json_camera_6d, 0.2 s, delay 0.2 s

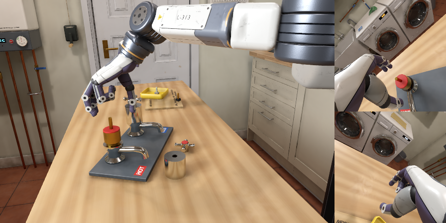R -158 -200 1086, 1 94 33, -100 0 3, 30, tips 15 15 124, 15 78 125, 6 44 74, -10 40 66, -21 39 60. L -133 -7 638, 4 94 35, 100 -5 4, 78, tips 15 -1 124, 24 -93 126, 6 -93 125, -10 -40 64, -21 -40 56. Base. Camera 368, -4 -94 -35
{"right": {"position": [-0.158, -0.200, 1.086], "rotation": [-0.028, 0.329, -0.944, -1.000, -0.002, 0.029], "gripper": 0.030, "thumb": [0.015, 0.015, 0.124], "index": [0.015, 0.078, 0.125], "middle": [0.006, 0.044, 0.074], "ring": [-0.010, 0.040, 0.066], "little": [-0.021, 0.039, 0.060]}, "left": {"position": [-0.133, -0.007, 0.638], "rotation": [-0.053, -0.347, 0.937, 0.998, -0.054, 0.037], "gripper": 0.078, "thumb": [0.015, -0.001, 0.124], "index": [0.024, -0.093, 0.126], "middle": [0.006, -0.093, 0.125], "ring": [-0.010, -0.040, 0.064], "little": [-0.021, -0.040, 0.056]}, "base": [0.000, 0.000, 0.000]}

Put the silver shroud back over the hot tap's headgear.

{"right": {"position": [-0.158, -0.201, 1.085], "rotation": [-0.028, 0.329, -0.944, -1.000, -0.003, 0.028], "gripper": 0.030, "thumb": [0.015, 0.016, 0.124], "index": [0.016, 0.078, 0.125], "middle": [0.006, 0.044, 0.074], "ring": [-0.010, 0.040, 0.066], "little": [-0.021, 0.039, 0.059]}, "left": {"position": [-0.039, 0.023, 0.613], "rotation": [-0.131, -0.339, 0.932, 0.991, -0.079, 0.111], "gripper": 0.078, "thumb": [0.015, -0.001, 0.124], "index": [0.024, -0.093, 0.126], "middle": [0.006, -0.093, 0.125], "ring": [-0.010, -0.040, 0.067], "little": [-0.022, -0.040, 0.059]}, "base": [0.000, 0.000, 0.000]}
